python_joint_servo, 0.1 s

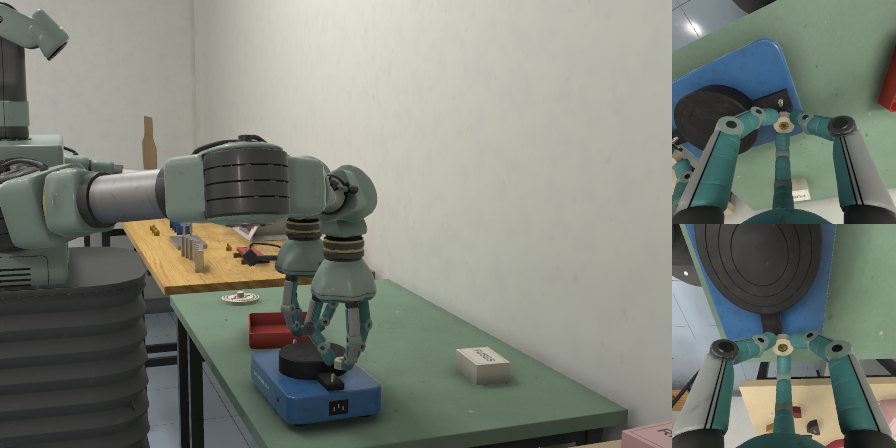R joints 104 48 -109 105 -112 95 -124, 487 -263 95, 0 0 -100, 87 -50 0, 19, tips 0 -19 146, 15 8 146, -15 9 146. L joints 84 0 -80 83 -140 123 141, 476 -82 94, 0 0 -100, -21 98 0, 18, tips 0 16 145, 14 -8 146, -16 -11 146. Torso joints 301. Base. Camera 114 -1424 489, 29 94 -16, 96 -30 0
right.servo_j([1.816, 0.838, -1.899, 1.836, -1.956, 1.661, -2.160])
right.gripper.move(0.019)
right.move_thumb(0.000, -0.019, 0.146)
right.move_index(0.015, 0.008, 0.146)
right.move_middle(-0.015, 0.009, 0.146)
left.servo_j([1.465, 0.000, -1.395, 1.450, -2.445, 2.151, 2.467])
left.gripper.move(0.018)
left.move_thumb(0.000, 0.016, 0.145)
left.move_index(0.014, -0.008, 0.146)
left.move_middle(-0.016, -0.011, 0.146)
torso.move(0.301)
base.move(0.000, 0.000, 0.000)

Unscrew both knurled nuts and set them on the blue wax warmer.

right.servo_j([1.768, 0.812, -1.845, 1.762, -1.983, 1.699, -1.699])
right.gripper.move(0.004)
right.move_thumb(0.000, -0.011, 0.143)
right.move_index(0.007, 0.002, 0.142)
right.move_middle(-0.007, 0.003, 0.142)
left.servo_j([1.512, 0.002, -1.463, 1.386, -2.337, 2.041, 1.979])
left.gripper.move(0.004)
left.move_thumb(0.000, 0.010, 0.143)
left.move_index(0.004, -0.004, 0.142)
left.move_middle(-0.004, -0.004, 0.140)
